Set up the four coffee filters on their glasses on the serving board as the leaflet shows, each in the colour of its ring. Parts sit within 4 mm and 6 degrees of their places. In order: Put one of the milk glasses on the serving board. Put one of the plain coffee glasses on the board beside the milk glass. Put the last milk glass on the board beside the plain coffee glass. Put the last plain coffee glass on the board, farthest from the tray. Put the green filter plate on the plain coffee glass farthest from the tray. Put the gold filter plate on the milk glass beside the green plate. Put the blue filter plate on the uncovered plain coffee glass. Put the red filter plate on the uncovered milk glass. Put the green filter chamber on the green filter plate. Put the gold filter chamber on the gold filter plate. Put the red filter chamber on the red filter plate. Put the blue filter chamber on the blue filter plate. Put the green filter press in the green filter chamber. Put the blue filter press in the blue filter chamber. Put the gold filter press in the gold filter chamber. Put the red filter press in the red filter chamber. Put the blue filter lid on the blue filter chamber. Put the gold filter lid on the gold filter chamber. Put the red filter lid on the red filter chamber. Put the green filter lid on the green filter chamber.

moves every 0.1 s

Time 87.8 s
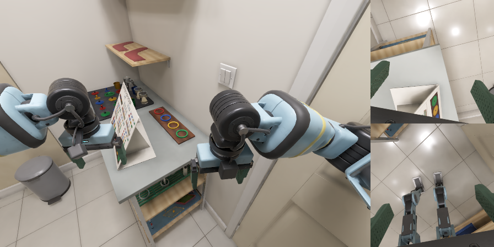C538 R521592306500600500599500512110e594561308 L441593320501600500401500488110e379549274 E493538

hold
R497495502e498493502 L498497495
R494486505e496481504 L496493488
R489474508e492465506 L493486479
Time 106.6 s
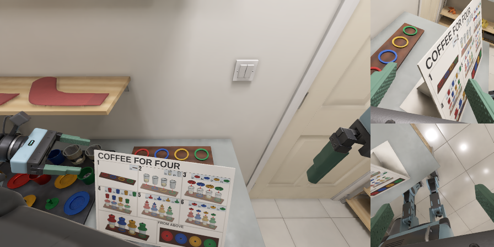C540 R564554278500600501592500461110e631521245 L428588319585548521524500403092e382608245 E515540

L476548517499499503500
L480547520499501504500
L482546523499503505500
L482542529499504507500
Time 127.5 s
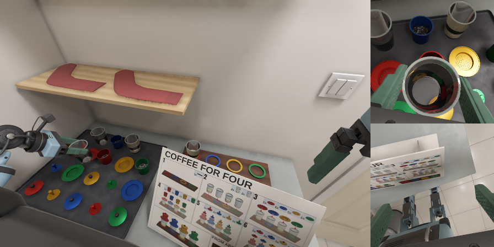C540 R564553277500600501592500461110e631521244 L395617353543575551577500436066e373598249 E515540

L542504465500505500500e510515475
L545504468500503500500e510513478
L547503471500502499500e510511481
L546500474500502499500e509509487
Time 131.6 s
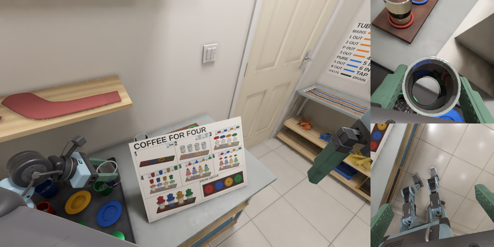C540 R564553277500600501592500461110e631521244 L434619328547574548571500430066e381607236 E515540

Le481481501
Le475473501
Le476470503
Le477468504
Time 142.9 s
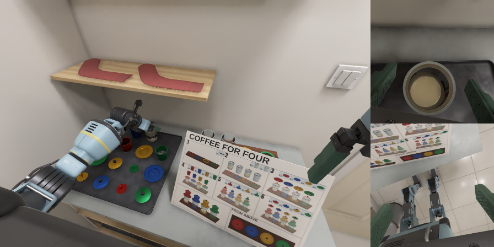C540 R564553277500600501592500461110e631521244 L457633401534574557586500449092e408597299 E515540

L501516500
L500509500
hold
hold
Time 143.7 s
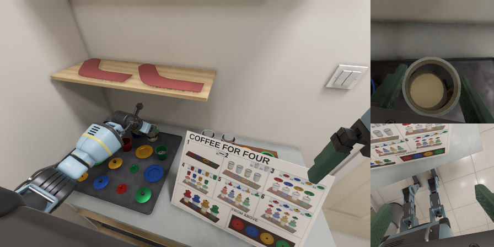C540 R564553277500600501592500461110e631521244 L457636401534574558586500449066e409598298 E515540

L500500500500500500460
L500500500500500500490
L500500500500500500490
L500500500500500500490
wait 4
L500493500
L500486496
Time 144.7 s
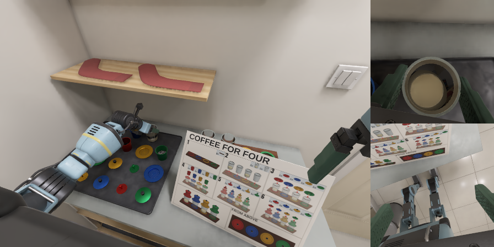C540 R564553277500600501592500461110e631521244 L457636401534574557586500449066e409598298 E515540

L499482484500501500500
L498484471500502500500
L498482461e474506478
L499479456500502500500
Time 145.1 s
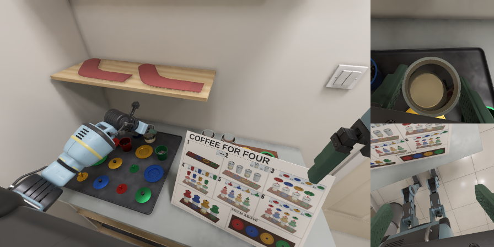C540 R564553277500600501592500461110e631521244 L456628390535574557585500448066e400599292 E515540

L500476455500502500500
L501473457
L503470460500501500500
L506466464
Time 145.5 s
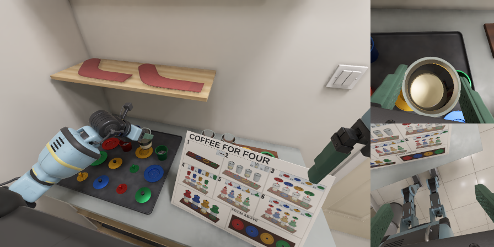C540 R564553277500600501592500461110e631521244 L457616371536574557584500446066e389598284 E515540

L508460470
L509457475
L511453480
L512452482
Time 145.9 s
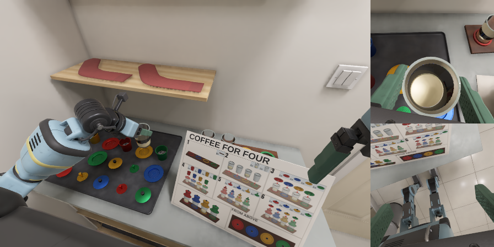C540 R564553277500600501592500461110e631521244 L460598359536574556584500446066e387593286 E515540

L512452483
L512452484500499499500
L512453485500498499500
L511456485500498500500e510473526
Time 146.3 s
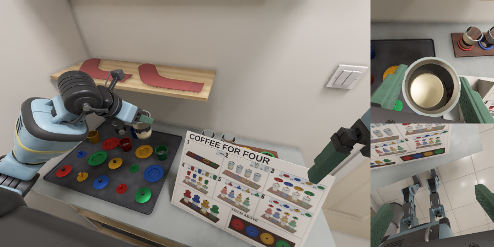C540 R564553277500600501592500461110e631521244 L465579352536574557585500447066e392586297 E515540

L508465488500498500500e502468519
L505476492e498474512
L502488496500499500500e498486506
hold
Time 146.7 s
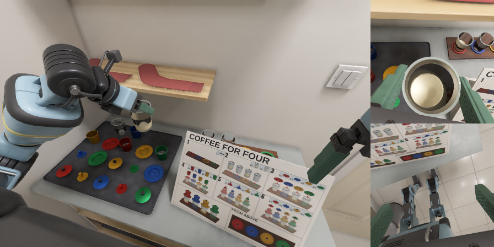C540 R564553277500600500592500461110e631521245 L468566348533575557586500449066e392575303 E515540

hold
hold
hold
L501499500e491488498
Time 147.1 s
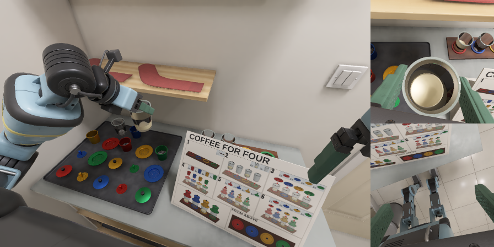C540 R564553277500600501592500461110e631521244 L468566348534575558586500449066e392575303 E515540

Le482477496
Le481474495
L499500500e483475495
Le484475494
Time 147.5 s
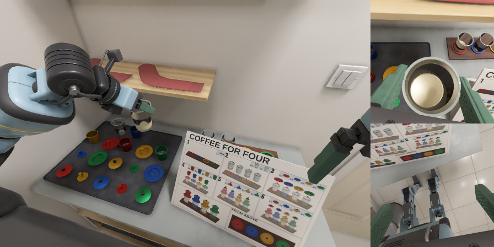C540 R564553277500600501592500461110e631521244 L468566348533575558586501449066e385564301 E515540

L500499500500500499500e486476494
Le488477494
Le492479495
Le492479495
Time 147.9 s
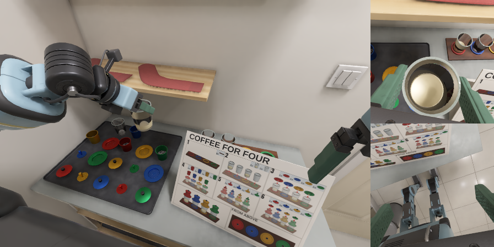C540 R564553277500600501592500461110e631521244 L468566348534574558586500450066e380554299 E515540

Le493479495
Le494481495
Le495481495
Le496483495
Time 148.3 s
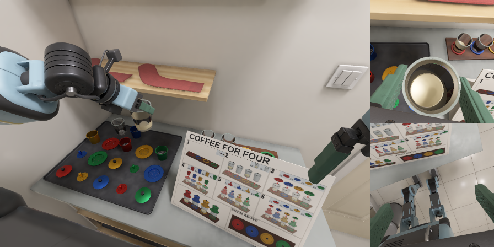C540 R564553277500600501592500461110e631521244 L468566348534574558586500449066e377546297 E515540

Le496483495
Le496483495
Le498484496
Le497484495
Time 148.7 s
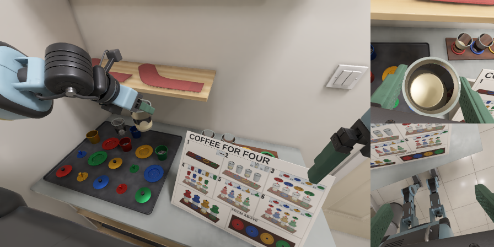C540 R564553277500600501592500461110e631521244 L468566348534575558586500449066e376538295 E515540

L500499500e498483495
Le499485496
Le500488497
hold
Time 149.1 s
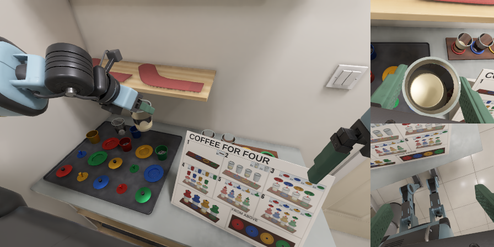C540 R564553277500600501592500461110e631521245 L468566348534574558586500449066e376532293 E515540

hold
hold
hold
hold
B500499498
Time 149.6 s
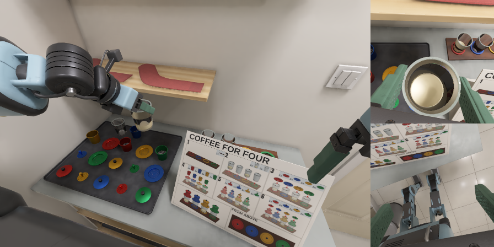C540 R564554278500600501592500461110e631521245 L468566348534575558586500449066e376532293 E515540

B500495492
B500490484
B499484477
B499479470
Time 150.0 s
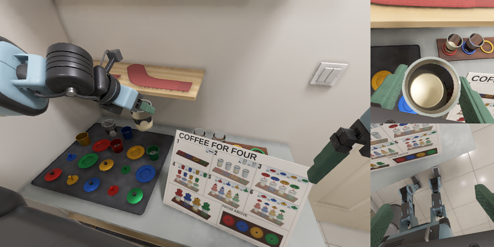C540 R564554277500600501592500461110e630521246 L468566348534575557586500449066e374532292 E515540

B499475464
B498472458
B498469454
B498466451
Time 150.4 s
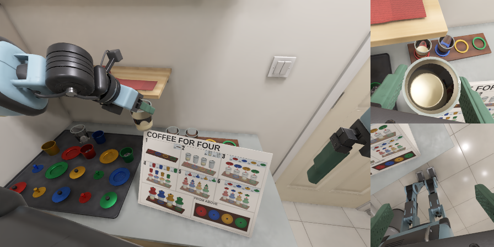C540 R564554277500600501592500461110e629521247 L468566348534575557586500449066e373532291 E515540

B498465449
L501499499 B498464447
B498464447
B498466449
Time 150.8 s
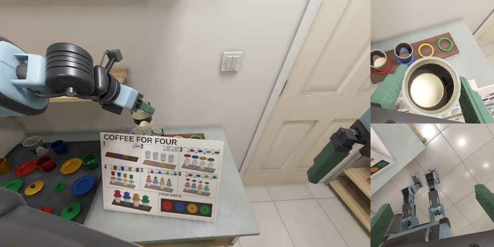C540 R564554278500600501592500461110e628521247 L468566348533575557586500450066e372532291 E515540

B498468452
B498470455
B498472460
B499476465
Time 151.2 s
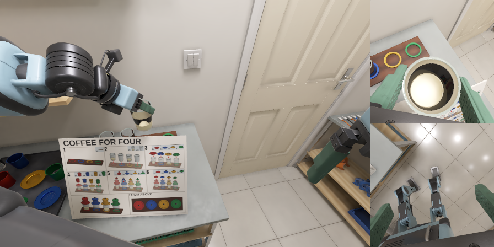C540 R564554278500600501592500461110e629521247 L468566348533575558586500450066e373532292 E515540

B499481472
B499486479
B500491486
hold
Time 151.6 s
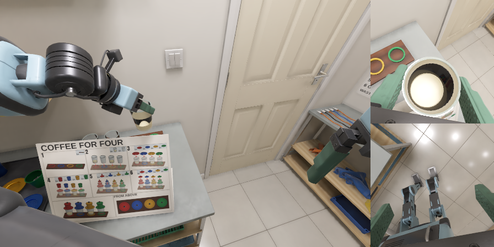C540 R564554278500600501592500461110e630521245 L468566348533575558586500450066e375532293 E515540

hold
hold
hold
hold
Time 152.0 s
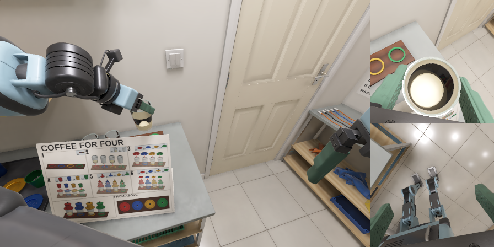C540 R564554277500600501592500461110e631521244 L468566348534575558586500449066e376532293 E515540

hold
hold
hold
L497499507500496500500
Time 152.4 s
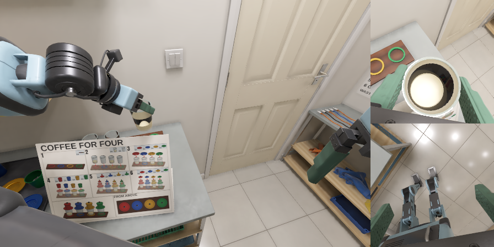C540 R564554278500600501592500461110e631521244 L468566348534575558586500450066e376532293 E515540

L495498515500492500500
L494498523500487500500
L492499528500483500500
L491503530500482500500
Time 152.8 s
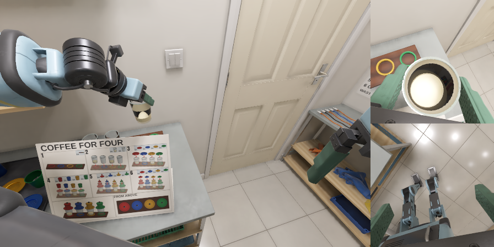C540 R564554278500600501592500461110e631521245 L465566358522575562594500467066e380530297 E515540

L491506529501482500500
L491509528501481500500
L491512526500481500500e518497514
L491515525500481500500e519498514
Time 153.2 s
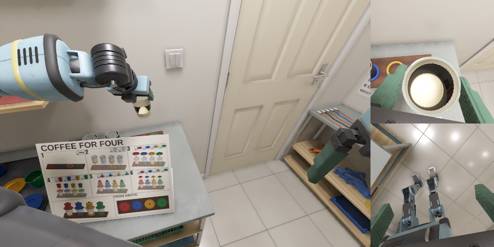C540 R564554278500600501592500461110e631521245 L461570370504575566600500495066e388530304 E515540

L492517524501481500500e518502514
L492520521500482500500e521504515
L492520520500482500500
L492522518501482500500
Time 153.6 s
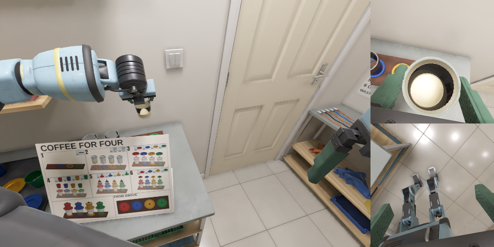C540 R564554277500600501592500461110e631521244 L458579380485575565597500523066e397531310 E515540

L493525516501481500500
L493526515500481500500
L493527513500482500500
L493527511500482500500
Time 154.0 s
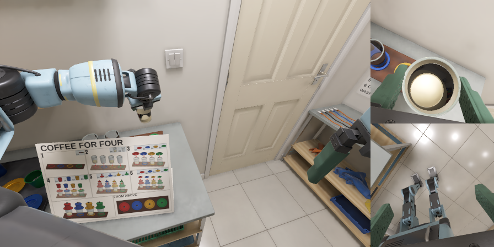C540 R564554277500600501592500461110e631521244 L454591387467574558587500550066e407537316 E515540

L493528509500482500500
L493529506500482500500
L494530504500481500500
L494530503500481500500e525516507
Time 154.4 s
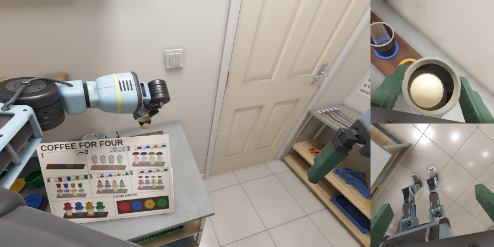C540 R564554277500600501592500461110e631521245 L451604391452575546569500573066e417544320 E515540

L494531501500482500500e524516505
L494531498501482500500
L494530496501482500500
L494531494500482500500
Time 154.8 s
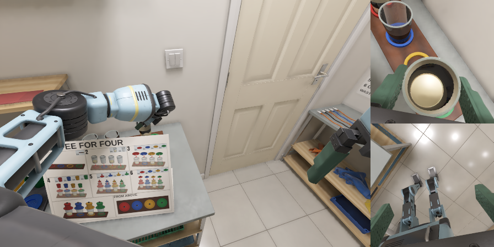C540 R564554278500600501592500461110e631521245 L448620390440574529542499591066e428553322 E515540

L494528494500483500500
L495522495500487500500
L497515496500491500500
L499507497500495500500
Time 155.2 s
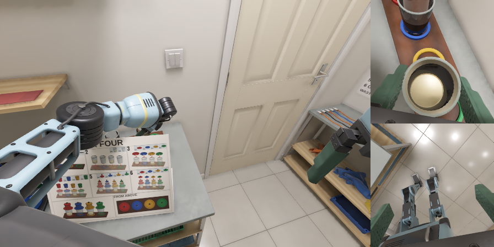C540 R564554277500600501592500461110e631521244 L446628388436574517526500597066e435561322 E515540

L500502499
hold
hold
L490500502
L480501505
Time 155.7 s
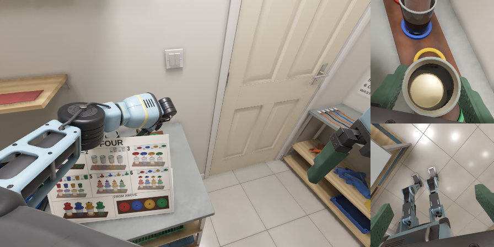C540 R564554277500600501592500461110e631521244 L446629388435575517525500597066e435561322 E515540

L473501508
L471502508
L476504506
L484506504
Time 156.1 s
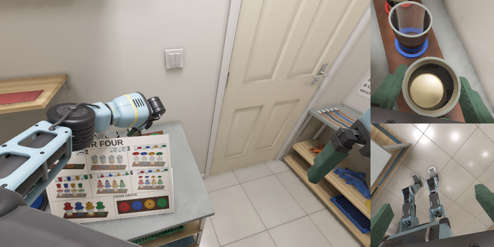C540 R564554278500600501592500461110e631521244 L433630391435575516524500597066e429562321 E515540

L492507503
L498508501
L501508499
L500508499
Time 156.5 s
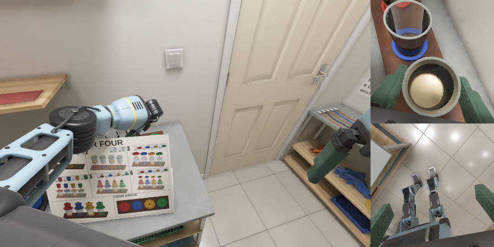C540 R564554277500600501592500461110e631521244 L431634392435574516524500597066e430564321 E515540

L500504500
hold
hold
L500501500500500500516
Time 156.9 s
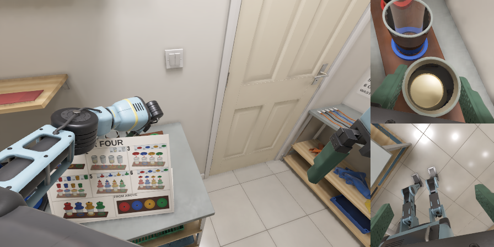C540 R564554278500600501592500461110e631521245 L431635392435574517525500597066e430564321 E515540

hold
hold
hold
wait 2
L500491500
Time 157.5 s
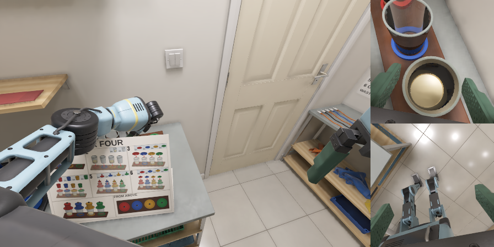C540 R564554278500600501592500461110e631521245 L431635392435574517525500597082e430565321 E515540

L500481500
L499470498500500499500
L496463493499501497510
L489460486498501494500
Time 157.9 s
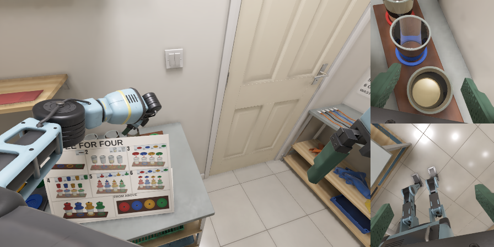C540 R564554277500600501592500461110e631521244 L430625391436575517525500597082e422557321 E515540

L483461478497502491500
L479465473497503489500
L476468470497504489500
L476470467496505491500e449481472
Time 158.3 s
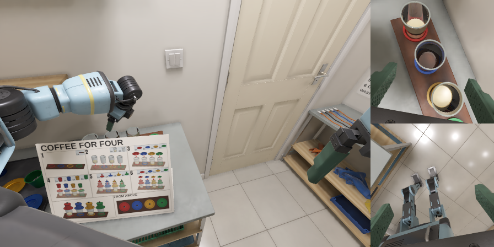C540 R564554278500600501592500461110e631521244 L421607379450585516530499595092e398547313 E515540

L476471466496506492500
L476471466497508495500
L475472466498509497500
L474473465499510499500
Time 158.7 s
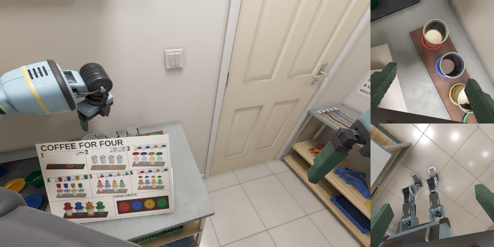C540 R564554278500600501592500461110e631521244 L411594364459589519541500591092e379541298 E515540

L472474465500510501500
L471477465501510503500
L469482464502509505500
L466488464503508506500
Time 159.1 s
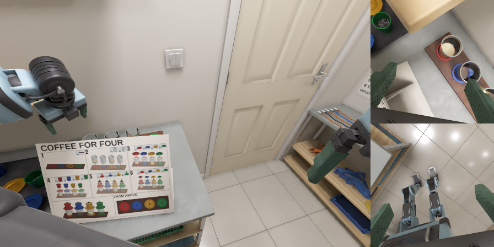C540 R564554278500600501592500461110e631521244 L398584349459587527555500584092e365543280 E515540

L464495465504507507500
L461503469505505508500
L457510474506503508500
L455513479505502508500e489517447
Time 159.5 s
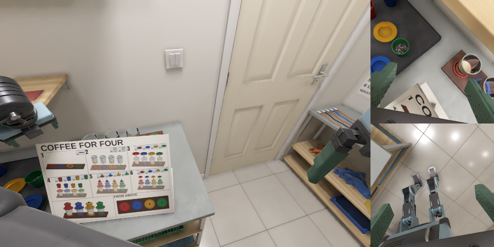C540 R564554278500600501592500461110e631521245 L383583336453581537561500579092e356549256 E515540

L453514483505501507500e494516449
L452515487505502506500e498512451
L452516488505503506500e501507453
L455521492504504505500e503506460
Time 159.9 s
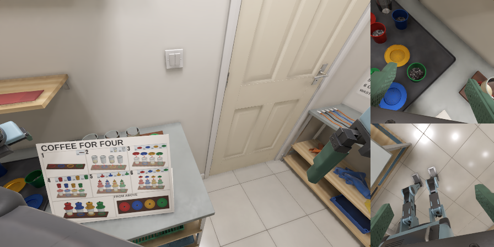C540 R564554278500600501592500461110e631521245 L360591329446571545564500577092e355554234 E515540

L459527498503506504500e504506470
L467536506502508503500
L477541513502509501500
L487543522500510500500
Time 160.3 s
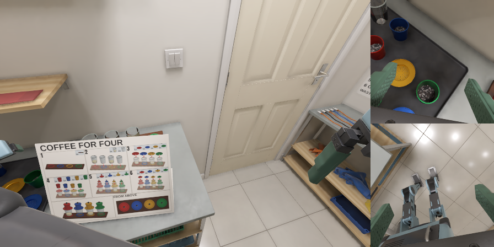C540 R564553277500600501592500461110e631521244 L346603329448567552571501570092e356555226 E515540

L493540531499512499500
L498532540497512497500
L501525547496512496500
L504518549496511497500
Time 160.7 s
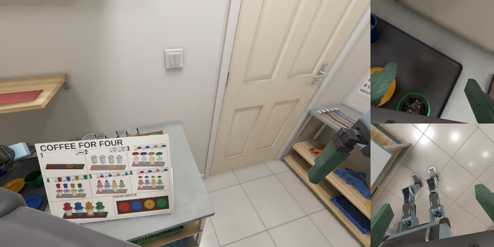C540 R564553277500600501592500461110e631521244 L343619344460570558582500557092e355553243 E515540

L507515546496509497500
L508511536498506498500
L507509524499504499500
L504505512
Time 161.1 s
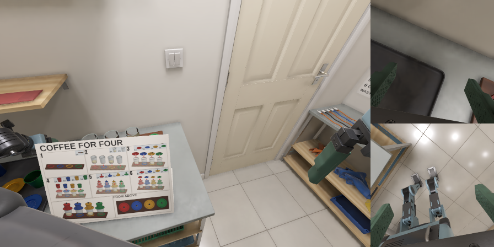C540 R564553277500600501592500461110e631521244 L345626362469574559589500546092e357551260 E515540

hold
hold
hold
B500501501
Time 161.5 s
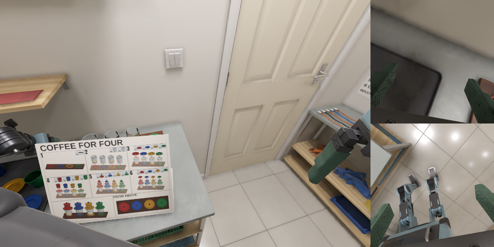C540 R564553277500600501592500461110e631521244 L346626363470574560589500545092e358551261 E515540

B504504507
B511511518
B518519531
B523527541
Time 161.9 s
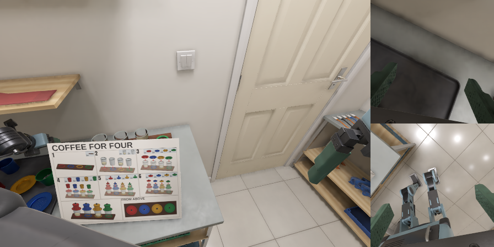C540 R564553277500600501592501461110e631521241 L345626363470574560589500546092e359551262 E515540

B526531547
L498502501500500500500 B527532549
B527531548
B524527543
